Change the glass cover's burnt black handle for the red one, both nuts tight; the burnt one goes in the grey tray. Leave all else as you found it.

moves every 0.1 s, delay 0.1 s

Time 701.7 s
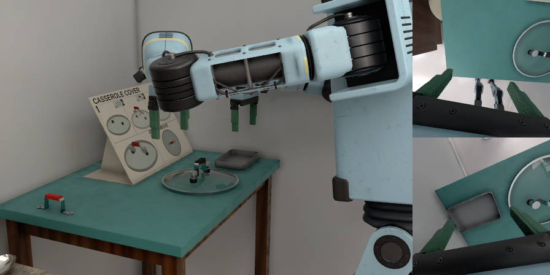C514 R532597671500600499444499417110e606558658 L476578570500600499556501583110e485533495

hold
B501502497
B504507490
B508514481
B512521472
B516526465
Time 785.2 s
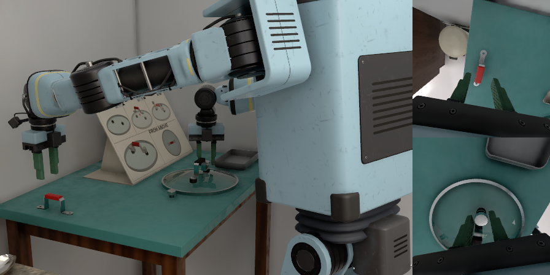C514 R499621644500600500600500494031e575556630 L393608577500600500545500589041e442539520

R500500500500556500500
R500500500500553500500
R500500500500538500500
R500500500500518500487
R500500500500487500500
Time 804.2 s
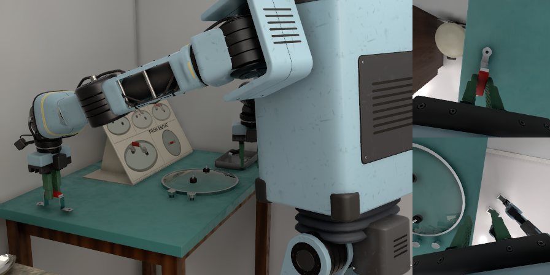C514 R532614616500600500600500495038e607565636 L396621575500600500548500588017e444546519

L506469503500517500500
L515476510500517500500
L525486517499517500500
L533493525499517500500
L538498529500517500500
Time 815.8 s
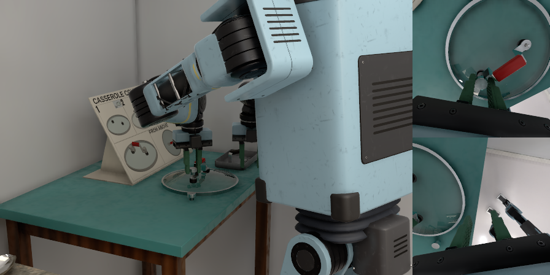C514 R532614616500600500600500495038e607565636 L489620620500600500596500528023e468553548

L500504500
L500504500
hold
hold
hold
L500500500500523500504
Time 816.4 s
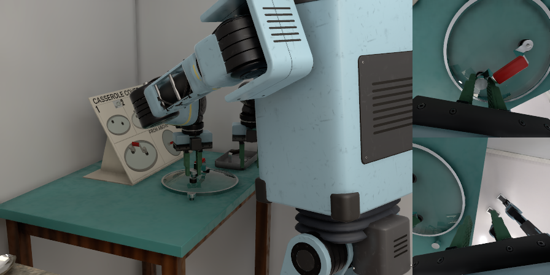C514 R532614616500600500600500495038e607565636 L489622621500600500596500528023e469554548

L500500500501546500500e497492502
L500500500501554501500
L500500500500555501500
L500500500500555501500
L500500500500553501500
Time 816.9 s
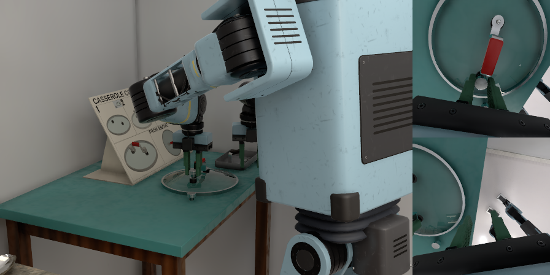C514 R532614616500600500600500495038e607565636 L489622620501600500589500455023e468551548

L500500500500538501500e498494502
L499501501501519501510
L499501501500487500508
L500500500500459500500
L501500500500447500500e501505498
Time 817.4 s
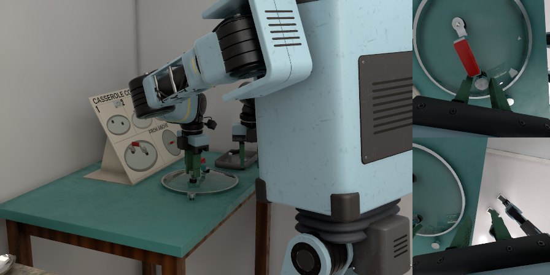C514 R532614616500600500600500495038e607565636 L489622621500600500560500420031e467549549

L500500500500445500500
L500500500500444499500
L500500500500447499500
L499500500500462500500
L500500500500482500487
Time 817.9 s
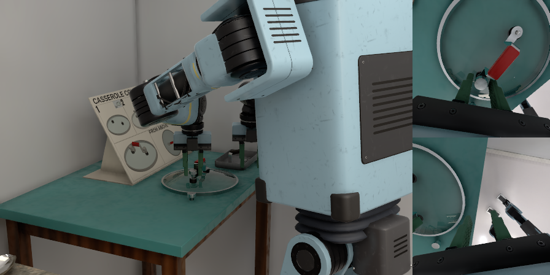C514 R532614616500600500600500495038e607565636 L489622621500600500600500508031e468553548

L500500500500513500500e498495502
L500500500500541500500
L500500500500554501500
L500500500500555501492
L500500500500555501500
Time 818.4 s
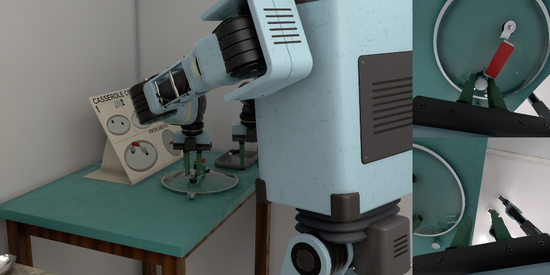C514 R532614616500600500600500495038e607565636 L489622621500600500597500474023e468551548

L500500500501553501500e498491502
L499500500501539500500
L499500500500518501510
L500500500500486500508
L500500501500459500500
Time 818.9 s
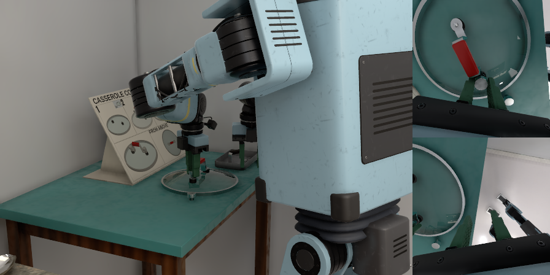C514 R532614616500600500600500495038e607564636 L489622620500600500552500414029e468548549

L500500500500447500500
L500500500500445500500e500505498
L500500500500445499500
L500500500500448499500
L500500500500461500500
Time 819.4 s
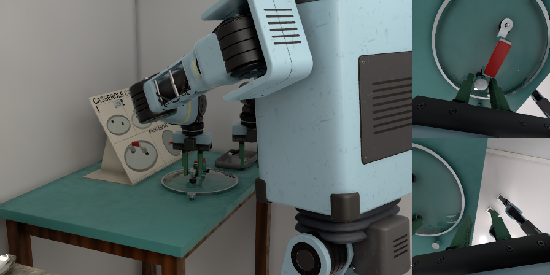C514 R532615616500600500600500495038e607565636 L489622621500600500599500488031e468552548

L500501500500481500487
L500500500500513500500
L500500500500541500500
L500500500500554501500e497490503
L500500500500556501492
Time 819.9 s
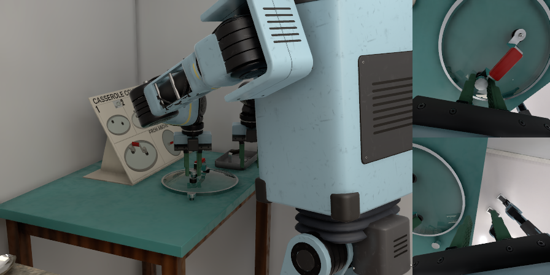C514 R532614616500600500600500495038e607565636 L489622621500600500600500495023e468553548

L500500500500556501500
L500500500500553501500
L500500500500538500500
L499500500500518500510
L499500500500487500508
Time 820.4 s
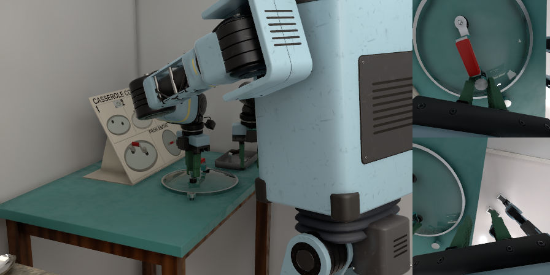C514 R532614616500600500600500495038e607565636 L489622620501600500555499417023e468549549

L499500500500459500500e500502499
L500500500500447500500
L500499501500445500500
L501500500500445500500
L500501500500447500500e502505499
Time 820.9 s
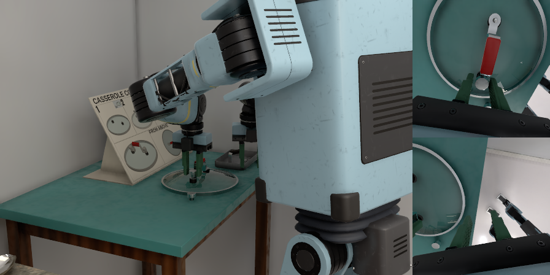C514 R532614616500600500600500495038e607565636 L489622621500600500595500468031e468551548

L500500500500461499500
L500500500500482499487
L500500500500514500500
L500500500500541501500
L500500500500553501500
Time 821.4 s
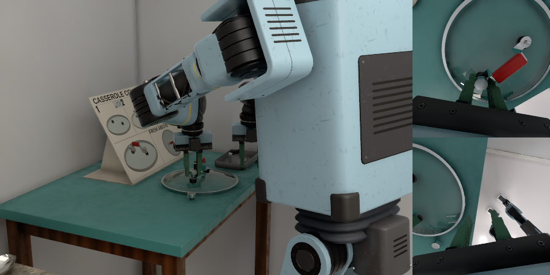C514 R532614616500600500600500495038e607565636 L489622621500600500599500513024e469552548

L500500500500555501500
L500500500500555501492e497491503
L500500500500553501500
L500500500501539500500
L499500500501522500500
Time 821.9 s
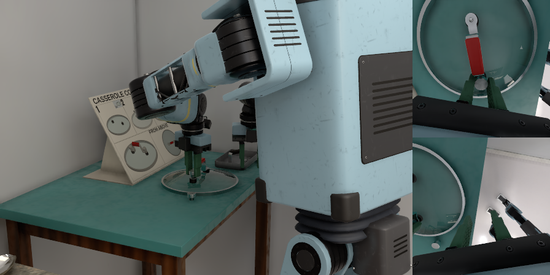C514 R532614616500600500600500495038e607565636 L489622620500600500564499424023e467549549

L499500500500510501500
L499500500500503501500
hold
hold
L499500500500477500510
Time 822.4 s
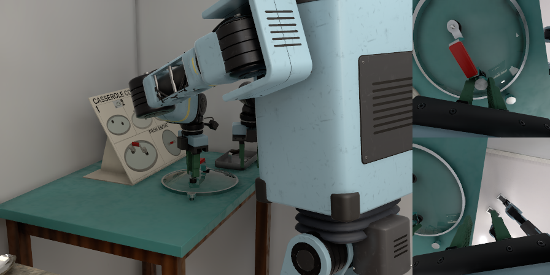C514 R532614616500600500600500495038e607565636 L489622620500600500547500412023e467549549

L499500500500453500508
L500500500500445500500e501504498
L501500501500445500500
L501500501500444500500
L500501500500447499500
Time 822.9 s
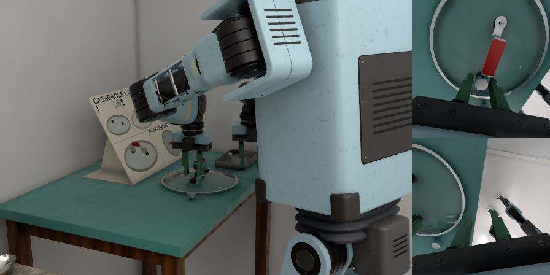C514 R532614616500600500600500495038e607565636 L489622621500600500598500478031e468551548

L500500500500462499500
L500500500500482500487
L500500500500513501500e498495501
L500500500500541500500
L500500500500554500500
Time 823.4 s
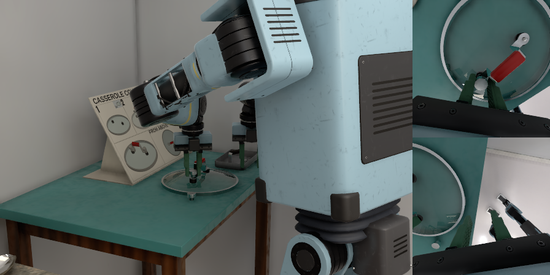C514 R532614616500600500600500495038e607565636 L489623621500600500600500505024e469553548

L500500500501556501500
L500500500501555501492
L500500500500552501500e498491503
L500500500500538501500
L499500500500519501510
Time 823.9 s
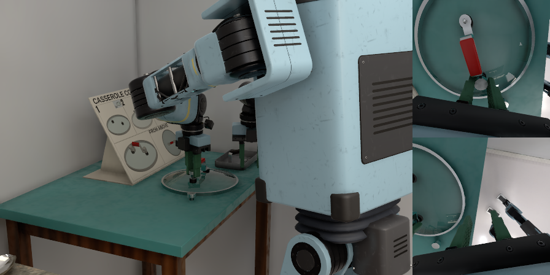C514 R532614616500600500600500495038e607565636 L489623621500600500559500419023e467549549

L499500500500487500508
L499500500500459500500
L500500500500446500500
L500499500500445500500e501505499
L501500500500445500500
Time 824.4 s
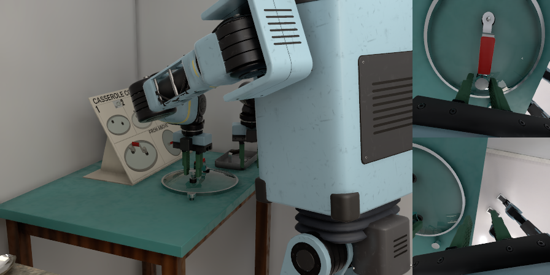C514 R532614616500600500600500495038e607565636 L489622621500600500591500459031e468551548

L500500500500447500500
L500500500500461499500
L500500500500482499487
L500501500500514500500
L500500500500541501500e498492503
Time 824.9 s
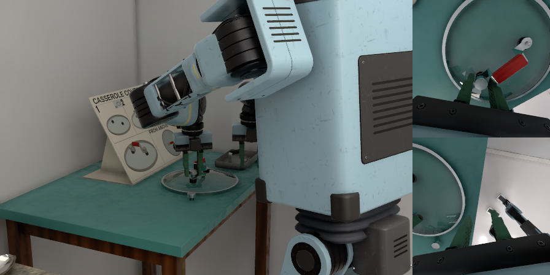C514 R532614616500600500600500495038e607565636 L489622620501600500598499521024e469553547

L500500500500553501500
L500500500500555501500
L500500500500555501492
L500500500501553501500e497492503
L500500501501539500500
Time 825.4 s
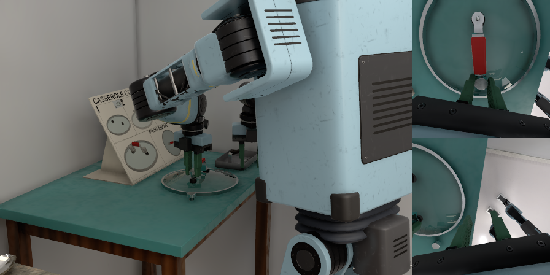C514 R532614616500600500600500495038e607565636 L489622620500600500571500430023e468550549

L500500501500519500510
L500500501500487500508
L500500500500459500500
L500501499500446500500
L499500500500444500500e501505498
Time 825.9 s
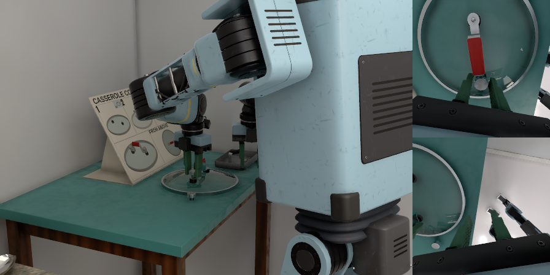C514 R532614616500600500600500495038e607565636 L489623621500600500580500440031e468550549

L500500500500445500500
L500500500500448500500
L501500500500462499500
L500500500500481499487
L500500500500513500500
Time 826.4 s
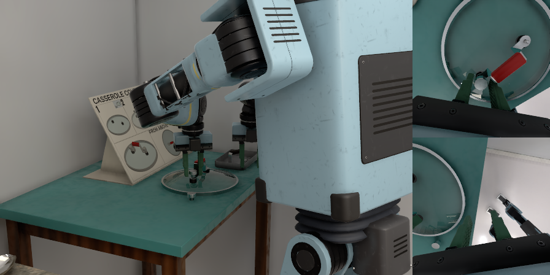C514 R532614616500600500600500495038e607565636 L489622621500600500598500522031e469553548

L500500500500541501500e497492503
L500500500500554501500
L500500500500556501500
L500500500500555501492
L500500500500552500500
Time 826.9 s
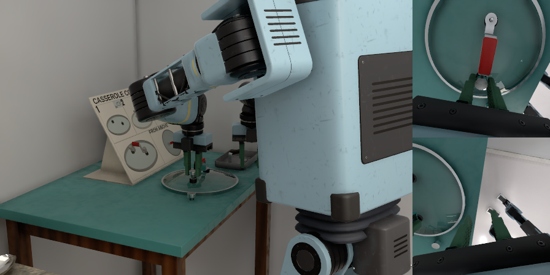C514 R532614616500600500600500495038e607565636 L489622620500600500584500445023e468550549

L500500500500539500500
L499500500501519500510e499495501
L499500500500487500508
L500500500500459500500
L501502500500446500500
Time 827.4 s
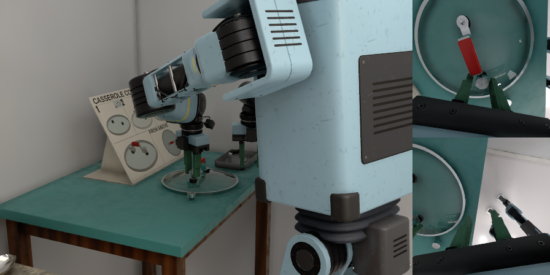C514 R532614616500600500600500495038e607564636 L489622621500600500566500425031e467548549

L500500501500444500500e500506499
L500500500500445499500
L500500500500448499500
L499499500500462500500
L500500500500477500500
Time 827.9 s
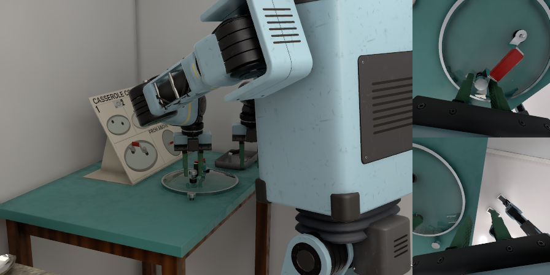C514 R532614616500600500600500495038e607565636 L489622621500600500599500515031e468553548

L500501500500490500500
L500500500
hold
hold
L500500500500523500487
L500500500500546500500e498491503
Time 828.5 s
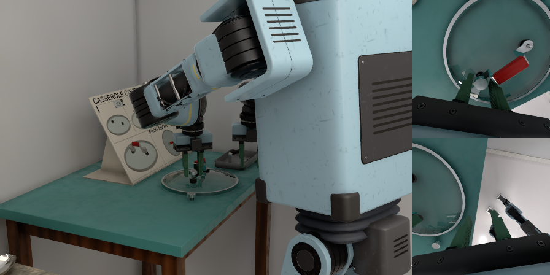C514 R532614616500600500600500495038e607565636 L489623621500600500597500524031e468554547

L500500500500555501500
L500500500500556501500
L500500500500555501500
L500500500500552501492
L500500500500539500500e498493502
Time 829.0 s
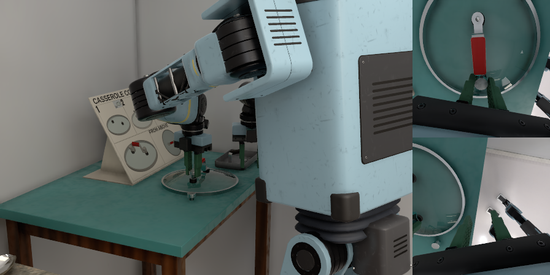C514 R532614616500600500600500495038e607565636 L489623621500600500571500430023e468550549

L499500500500519500510
L499500500500487500508
L500500500500459500500
L501501500500446500500
L500500500500444500500
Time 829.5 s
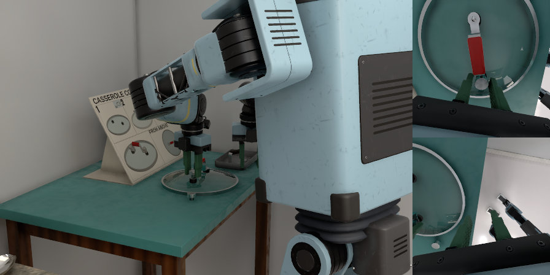C514 R532614616500600500600500495038e607565636 L489623620500600500580500440031e467549549

L500500500500444499500e501504499
L500500500500447499500
L499500500500462500500
L500500500500482500487
L501500500500514500500
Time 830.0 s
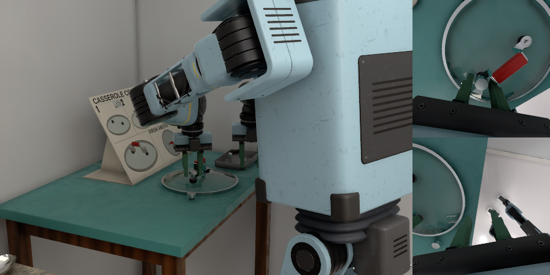C514 R532614616500600500600500495038e607565636 L489623620500600500597500522031e468552548

L501500500500541500500
L500500500500553500500
L500500500500556501500
L500500500500556501492e497491503
L500500500500553501500
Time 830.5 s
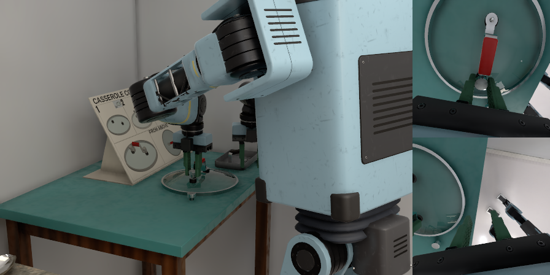C514 R532614616500600500600500495038e607565636 L489623620500600500584500445023e468551548

L500500500501538501500
L500500500501518500510
L500500501500487500508
L500500501500459500500
L500500500500447500500e501504498
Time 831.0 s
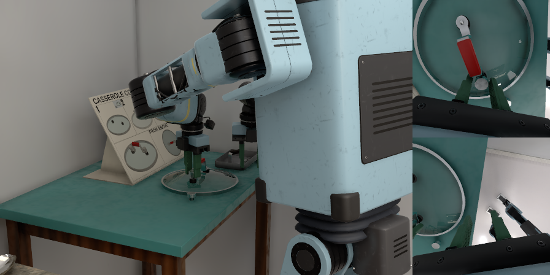C514 R532614616500600500600500495038e607565636 L489623621500600500567500425031e467549549

L499500500500445500500
L500500500500444500500
L501501499500447499500
L500500500500462499500e501503499
L499500500500482500487
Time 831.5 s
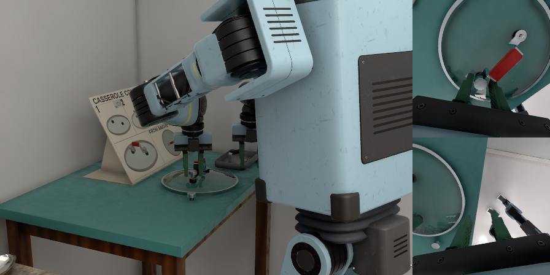C514 R532614616500600500600500495038e607565636 L489623620500600500599500515031e468553548

L500500501500513500500
L501501500500541500500
L500501500500554501500
L500501500500556501492
L500501500500555501500e497492503
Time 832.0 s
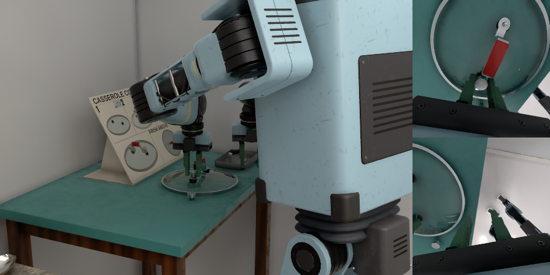C514 R532614616500600500600500495038e607565636 L489623621500600500593500464023e468551548

L500501500500553501500
L500501500500538501504
L500501500501518500510
L499501500501487500508
L499500500500459500500
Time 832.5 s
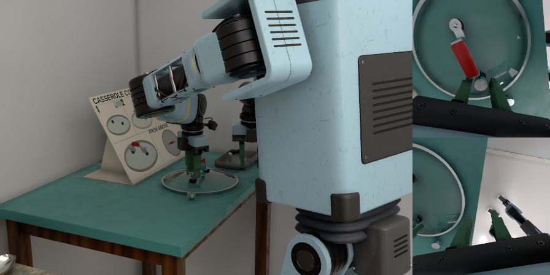C514 R532614616500600500600500495038e607565636 L489623620501600500554500416033e467549549

L500499500499447500500e502503499
L500499501500445500500
L500500501500444500500
L500501499500447499500
L500500499500462499500
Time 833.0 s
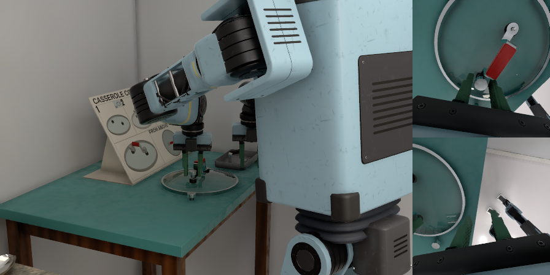C514 R532614616500600500600500495038e607565636 L489623621500600500600500499031e468552548

L500500500500482500487
L500500501500513500500e500495502
L500500500500541500500
L500500500500554501500
L500500500500555501500
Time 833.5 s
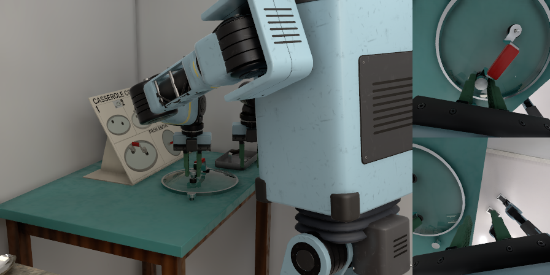C514 R532614616500600500600500495038e607565636 L489623621501600500599500484023e468552548

L500500500500555501492e497492503
L500500500500553501500
L500500500501539501500
L500500500501522500500
L500500500500510500500
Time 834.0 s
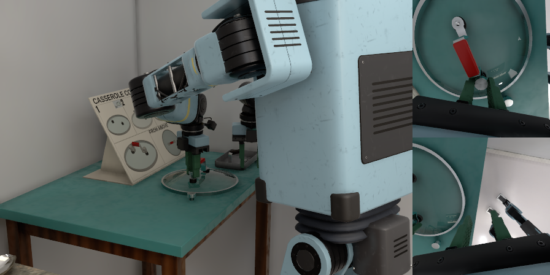C514 R532614616500600500600500495038e607565636 L489623620500600500552500415023e467549549

hold
hold
L500500500500477500510
L500500500500453500508e501503499
L500500500500445500500
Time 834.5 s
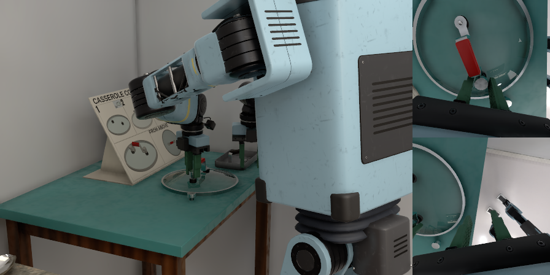C514 R532614616500600500600500495038e607565636 L489623620500600500566500425032e467549549

L500500501500445500500
L500501500500445499500
L500500500500447499500e502505498
L499500500500461500500
L500500500500482500487
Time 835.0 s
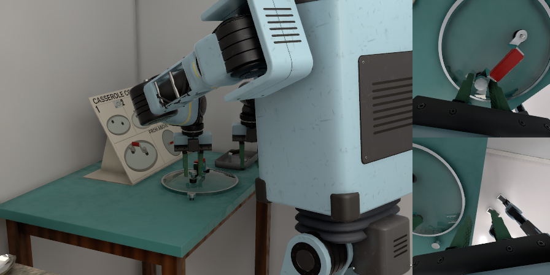C514 R532614616500600500600500495038e607565636 L489623621500600500599500515031e468552548

L501501499499513500500
L500500500500541500500
L500500500500554500500
L500500500500556500492e496492503
L500500500500555501500
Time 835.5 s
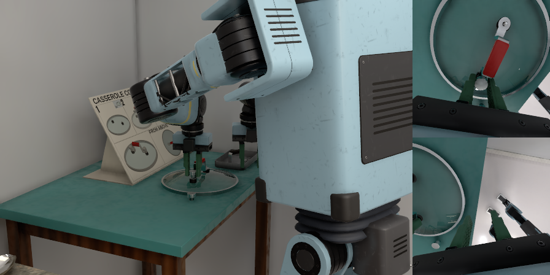C514 R532614616500600500600500495038e607565636 L489623621500600500593500464023e468551548

L500500500501552501500
L500500500501538501500
L500500500500519501510
L500500500500487500508
L499500500500459500500e501502498
